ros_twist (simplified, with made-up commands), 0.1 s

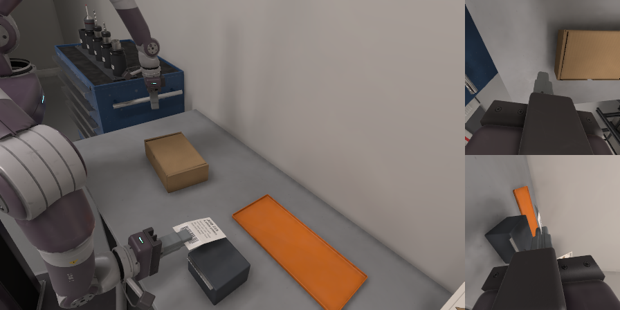R 447 -318 151, 93 33 -17, 16 6 99, 0. L 453 295 185, 3 -3 -100, 5 -100 3, 0. Base. Camera 375 -708 683, 32 74 -59, 94 -33 9

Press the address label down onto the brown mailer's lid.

right_twist: {linear: {x: 0.017, y: 0.228, z: -0.003}, angular: {x: 0.07, y: -0.07, z: 0.00}}
right_gripper: {position: 0.000}
left_twist: {linear: {x: 0.035, y: -0.072, z: -0.022}, angular: {x: 0.01, y: -0.07, z: 0.11}}
left_gripper: {position: 0.000}
cmd_vel: {linear: {x: 0.000, y: 0.000}, angular: {z: 0.00}}
